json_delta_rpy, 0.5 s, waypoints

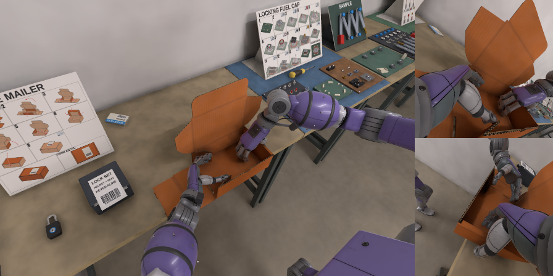R 473 -101 845, -2 -23 -97, 8 97 -23, 55, tips 15 12 124, 21 82 125, 4 83 125, -13 83 122. L 487 63 878, -1 -97 -26, -100 1 0, 81, tips 15 0 125, 21 -97 126, 4 -96 126, -13 -99 122. Base. Camera 183 341 1520, 51 -39 -77, -57 -82 3

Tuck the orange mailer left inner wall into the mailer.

{"right": {"position": {"x": -0.4, "y": -0.4, "z": -8.5}, "rotation": {"roll": -1.0, "pitch": 0.1, "yaw": 0.0}, "grip": 0.64, "thumb": {"thumb_x": 1.0, "thumb_y": -0.1, "thumb_z": 0.0}, "index": {"index_x": 1.0, "index_y": 12.0, "index_z": 0.0}, "middle": {"middle_x": -0.3, "middle_y": 1.0, "middle_z": 0.5}, "ring": {"ring_x": 0.0, "ring_y": 0.2, "ring_z": 0.0}}, "left": {"position": {"x": 0.6, "y": 7.6, "z": 0.9}, "rotation": {"roll": 0.0, "pitch": 0.1, "yaw": -0.1}, "grip": 0.70, "thumb": {"thumb_x": 0.4, "thumb_y": -14.7, "thumb_z": 0.3}, "index": {"index_x": 0.0, "index_y": 7.4, "index_z": 0.9}, "middle": {"middle_x": 0.0, "middle_y": 4.2, "middle_z": -0.1}, "ring": {"ring_x": 0.0, "ring_y": 5.4, "ring_z": 0.0}}, "base": {"forward": -0.1, "left": 0.0, "turn_left": 0.0}}
